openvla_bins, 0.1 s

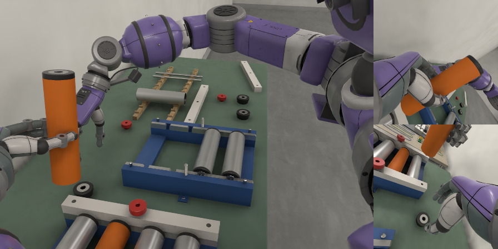R -228 55 722, -3 89 45, -50 37 -78, 58, tips 15 10 125, 23 83 126, 6 83 125, -10 40 66. L -212 12 522, 67 -23 71, 74 27 -61, 42, tips 15 -18 124, 21 -75 126, 3 -75 125, -13 -75 121. Base. Camera 1345, 1 -86 -51

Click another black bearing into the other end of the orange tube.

123 140 132 131 129 127 155 128 128 128 128 128 128 128 128 128 128 128 128 128 140 131 128 128 128 70 128 128 128 128 128 128 128 128 128 128 128 128 128 128 128
